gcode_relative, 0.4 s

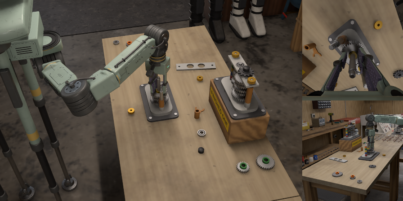R 641 -134 97, 1 0 -100, -81 58 -1, 31. Base. Camera 438 -1233 1054, 11 73 -68, 98 -19 -4

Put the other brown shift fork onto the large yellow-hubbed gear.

G91 G1 X-0.1 Y-0.1 Z41.4
